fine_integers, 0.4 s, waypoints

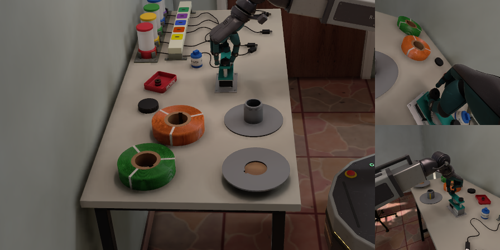R 698 55 112, -1 -1 -100, 96 28 -1, 15, tips 15 24 122, 15 73 123, 6 36 87, -8 31 78, -18 32 70. Base. Camera 756 1606 954, 4 -82 -57, -100 0 -6
69770,5487,11160,18827,25141,-200,1507,1481,2447,12232,1501,7327,12314,588,3582,8651,-845,3117,7819,-1824,3236,7005,0,0,0

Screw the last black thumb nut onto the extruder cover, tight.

69833,5498,11279,8997,30094,-86,0,1549,3160,12073,1593,6315,12207,575,3591,8679,-829,3097,7837,-1784,3278,7064,7,-1,-1
